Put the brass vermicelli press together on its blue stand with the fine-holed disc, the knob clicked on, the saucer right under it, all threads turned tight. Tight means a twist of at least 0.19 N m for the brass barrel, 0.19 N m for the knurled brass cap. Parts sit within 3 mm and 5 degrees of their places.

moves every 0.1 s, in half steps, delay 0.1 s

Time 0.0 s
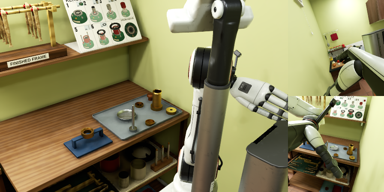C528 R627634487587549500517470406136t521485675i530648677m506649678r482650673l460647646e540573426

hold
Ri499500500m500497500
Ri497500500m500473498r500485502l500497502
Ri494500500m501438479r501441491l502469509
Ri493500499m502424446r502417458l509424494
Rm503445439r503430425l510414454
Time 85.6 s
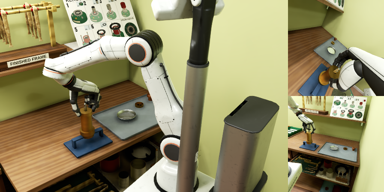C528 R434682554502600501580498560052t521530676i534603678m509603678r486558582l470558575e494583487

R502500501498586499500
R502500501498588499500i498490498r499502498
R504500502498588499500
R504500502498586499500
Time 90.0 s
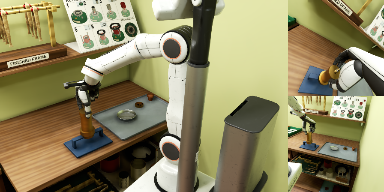C528 R434683553501600501459499591056t522528677i534605678m509606678r486557593l470556585e527572471

R500498500500514500500t500508499i499497500m500494499r500500498l501500498
R500498500500532500500t501516497i499493499m500491498r500500496l501500496
R500500500500554500500t502520496i499490498m500490497r500500496
R500500500500574500500r500500496l501501496
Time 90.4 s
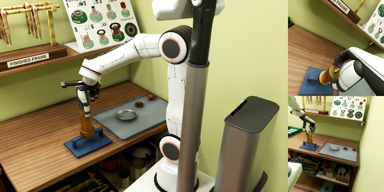C528 R434682553500600501475499597053t521530676i534604678m509604678r486557590l470556582e523573472

R500500500501586498500t502520496i499490498m499489497r500500496l501501496
R500500500501588498500r500501496
R500500500501588498500r500501496l500501497
R500500500499588497500r500501496l500501497
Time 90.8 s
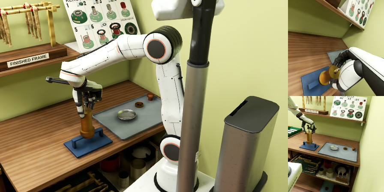C528 R434682554501600502537498593052t521530676i534603677m508603677r486557586l470557578e508576479

R500500500499588497500
R502500501499588497500r499501497l500501497
R502500501499588497500
R502500501498586499500
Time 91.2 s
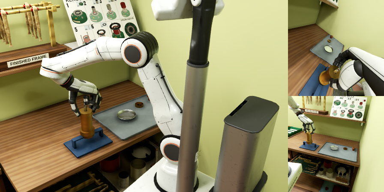C528 R434682554503600501587497550052t521530676i534603677m508603677r486558582l470558574e491585489

R502500501498588499500t503521496r500502498l500501498
R502500501498588499500
R503500499497590501500
R503500499497588501500
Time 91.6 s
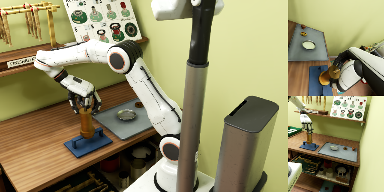C528 R433682554504600500599497487052t522530676i534603677m508603677r486560579l469560572e482596500

R502500501497588501500
R503500499497588501500
R503500499497588501500
R503500499497586501500
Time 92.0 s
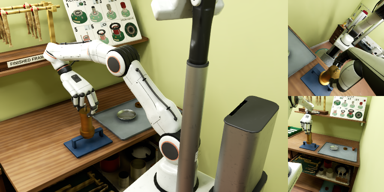C528 R433682554503600498569497428051t519530676i535603677m508603677r486560579l469560572e483601510

R503500499497572501500
R503500497498558504500t508521496m500491498r499501500
R503500497498536504500
R506500501499516502500t511521496i498490498
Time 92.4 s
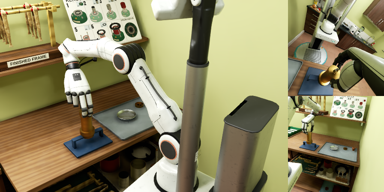C528 R433682553502600497528496404050t515531676i535603677m508601677r486560579l469560572e488599513

hold
Rt514521496
Rt514520497m500494499
Rt507509499i499495499m500497499
Rt499500500i500501500m500500499
Rt500499500m500501500
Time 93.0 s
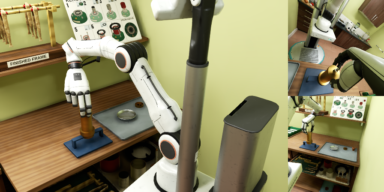C528 R433682553502600496525496403051t515530676i535603677m508601677r485561579l469560572e488599513

Rt500499500i500502500m500502500
Rt501499500i500502500m500502500
Rt501497500i500503500m500503500
Rt504493500i500505500m500507500r500497504l500499502
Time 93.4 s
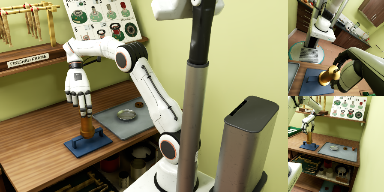C528 R433682554502600496524496403056t514528676i535605677m508604677r485561579l469560572e489599513

Rt506494500i499504500m500507500r500497509l501497507
Rt505497501m500504501r500497509l501498505
Rt503500501r500499504l501498507
Rt502501500r500500503l501499506
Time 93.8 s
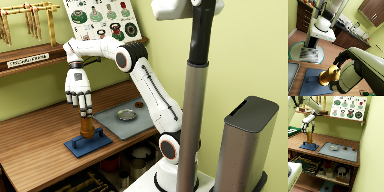C528 R433682554502600496524496403067t520522677i534610677m508611678r486557588l469557578e489599513

Ri500500501r500500503
R501486498
R501468498m501499500r500500504l500500502
R517448507504496502500r500500503
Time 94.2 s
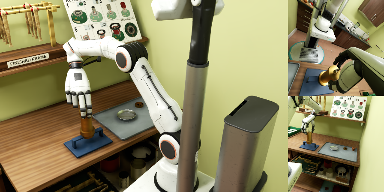C528 R433680553502600496524496403066t521523676i534610678m508610678r486557591l470556584e489598513

R540438519509488504500t501506499i500497499m500497499r500500501l501500500
R566444535517480507500t500503500i500496500m500497500r500500501l501500500
R583460549526474511500t500503500i500498500m500498500r500501500
R590482559529470515500t500509499i499495499m500495499r500501497l500500497
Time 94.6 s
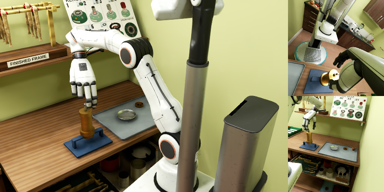C528 R443669560496600506535507407059t521526676i534607678m509607678r486557594l470556585e498589507

R590498563531470513500t500501500i500498500m500499500r500501500l500499500
R586514568527472507500t501508499i500495499m500495499r500500498l500500498
R580522572520472498500t500496501i501502501m500501501r500499502l500500502
R576532576515474491500
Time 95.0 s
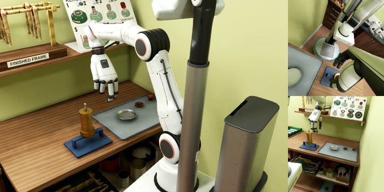C528 R461669575484596524553529420050t522532675i533603677m509603677r486558592l469556583e509582501

R569536578512476488500
R565542581511476485500i500501500m500501500
R561544581509476484500l501500500
R560546583508478486500
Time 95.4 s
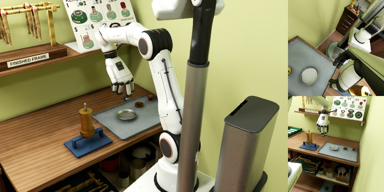C528 R476677592487595528569529434057t521528676i534606678m509605678r486557594l469556585e509585507

R557546581510480487500
R553546584510478487500
R550548585509478489500
R550548587507480488500
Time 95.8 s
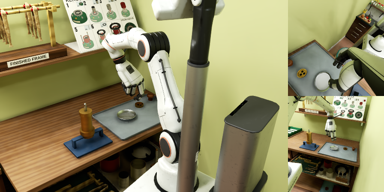C528 R488688610490595530582525448057t521527677i534606678m509605678r486557594l470556585e508591517

R549546589508480486500
R544542591507480483500
R541540592507482479500
R540540594504484476500
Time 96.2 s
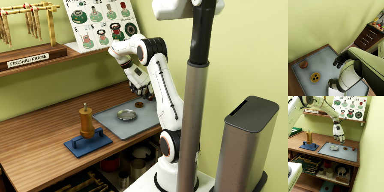C528 R498697630496595532591517462057t521527677i534606678m509605678r486557594l470556585e507603529

R538538595505484474500
R536534594507484475500
R533528586509484480500
R527522573508486486500
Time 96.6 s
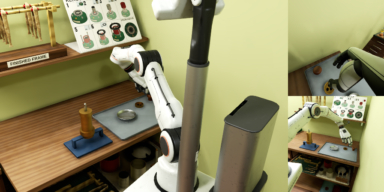C528 R507705651509594534596501473057t521527677i534606678m509606678r486557594l470556585e504621541

R521516557508488492500
R512508533
R505502513
hold
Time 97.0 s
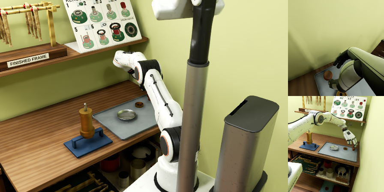C528 R511708661511592537598497480057t521527677i534606678m509606678r486557594l470556585e505628545

hold
hold
hold
hold
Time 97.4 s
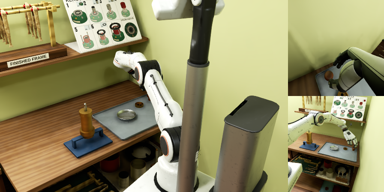C528 R511708662511592538598497480057t521527677i534606678m509605678r486557594l470556585e505628545

R497498497
hold
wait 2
R504518506502498501500
R508536517
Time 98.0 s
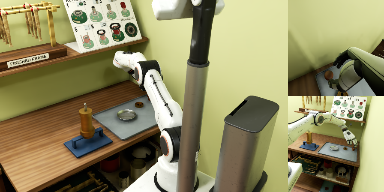C528 R511708662510592538598497480057t521527677i534606678m509605678r486557594l470556585e505629545

R507544518
R504536515t500503500i500497500m500497500
R502526510t500505500i500494500m500495500
R501518507m500495500
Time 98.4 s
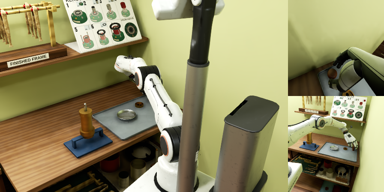C528 R512718666510592538598497480054t522529677i534604678m509604678r486557594l470556585e505638548

R501508503t500504500i500495500m500495500
Rt500501500i500498500m500499500
Rt500508499i499495499m500496499r500501497l500500498
Rt500503500i500497500m500497500r500501500l500499500
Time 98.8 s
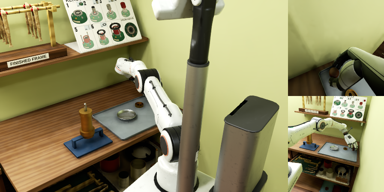C528 R512720667510592538598497481045t522533677i534598678m509599678r486557594l470556585e505640549

Rt500503500i500495500m500495500r500500501l500500501
Rt500504499i500498499m500499499r500500501l501500500
Rt501514497i499495498m500496498r500500496l501501497
Rt502522495i499492498m499492497
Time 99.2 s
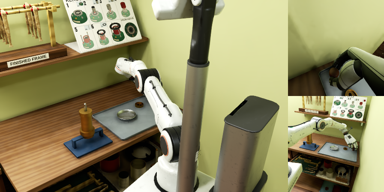C528 R512719667510592538598497481040t522535676i534596678m509597677r486557593l470555584e505639549

Rt502521495i499491498r500500496l501500496
Ri498489498m500489497r500500496l501501496
Rt501520495m500488496r500500496
Rr500501496l500501497
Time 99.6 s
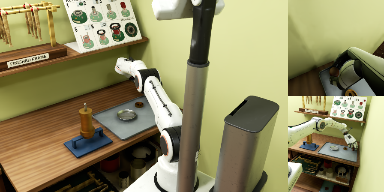C528 R512719667510592538598497481036t522538676i534595678m509597678r486557588l470557579e505639549

Rr500501496l500501497
hold
R499496497r499501496l500501497
R499484497
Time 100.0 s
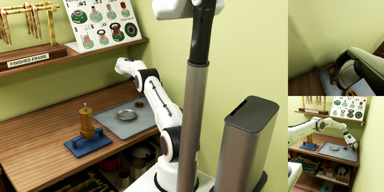C528 R512719667510592538598497481036t522538676i534595678m508597678r486558583l470558576e505639549

R498470495r499501497l500501497
R492458479500496500500
R483458460500490500500r500502499
R479464454500490500500
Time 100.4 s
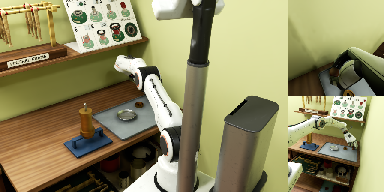C528 R510713664509592539599497483036t522538676i533595678m508597678r486559580l469559572e504628545

R480474456500492500500
R488486473500494500500
hold
R502498496
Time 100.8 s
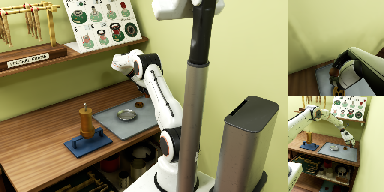C528 R507709657507592540599497489036t522538676i533595678m508597678r486560580l469559572e504618540

hold
R501496494497500501500
R492488479497496501500
R481478459498492499500
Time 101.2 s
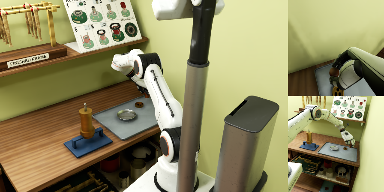C528 R507709656506592538599498489036t522538676i533595678m508597678r486560580l469559572e504617539

R465466435500484500500
R456456420500480500500
R452450414500478500500
R450450415498478499500
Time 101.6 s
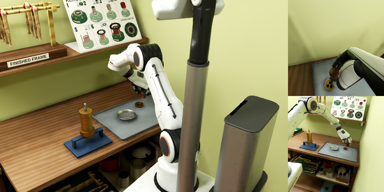C528 R498702642501592539600498502036t522538676i533595678m508597678r486560580l469559572e504599524

R450450415498478499500
R449448417498478499500t500520494r499501499
R448446419497476501500
R445446420497476501500
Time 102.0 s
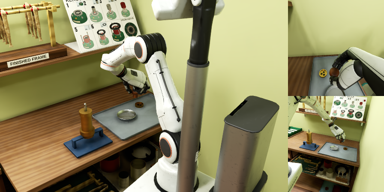C528 R487691624495592539598497519036t521538676i533595678m508597678r485560580l469559572e507586508

R445444420497476501500
R444446423498476499500
R443446425500476500500
R443448425499476502500
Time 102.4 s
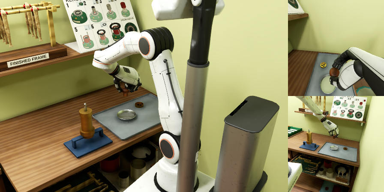C528 R474680607488592538593497537036t521538676i533595678m508597678r485561579l469559572e511578492

R442448423497474501500
R440450422497474501500
R440456422497474501500
R440460422497474501500
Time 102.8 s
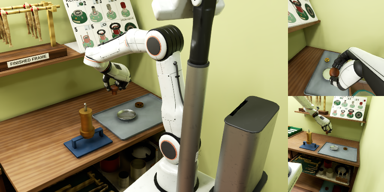C528 R459668588480592534583497556036t521538676i533595678m508597678r485561579l469559572e518574480

R441464420499476502500
R440468417499476502500
R440472413497474501500
R441476414497474501500
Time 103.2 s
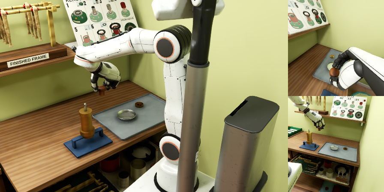C528 R447662572475592531573497568036t521538676i533595678m508597678r485561579l469559572e524573472

R450484424497478501500
R457490433497482501500
R467496451497486501500
R477500466497490501500
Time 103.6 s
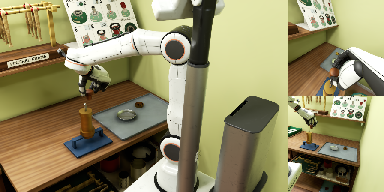C528 R437659556471592526562497578036t521538676i533595678m508597678r485561579l469559572e528572469

R488500482
hold
hold
hold
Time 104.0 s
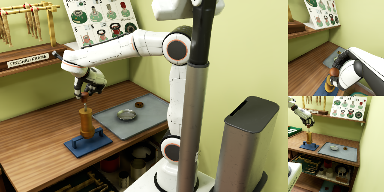C528 R434660553470592525560498580036t521538676i533595678m508597678r485561579l469559572e528572469

hold
hold
R504500502
hold
hold
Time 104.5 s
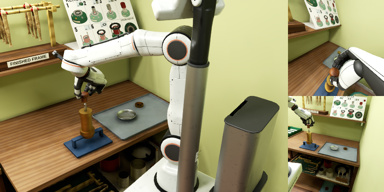C528 R434660553470592524560498580036t521538676i533595678m508597678r485561579l469559572e528572469

R502498501
hold
R502500501502500501500t502525493i498487496m500486495
R502506501t504539486i497480494m500479492r500500501l500500501
R501514503503500499500t505544484i497477493m500477491
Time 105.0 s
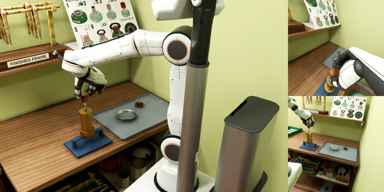C528 R434660553469592525560498580035t521538676i533594678m508596678r485561580l469559572e528572469

R501520503t505545483m500476491r500501500
R500524500l501500500
R503526499m499476490r500501499l501500499
R503528499
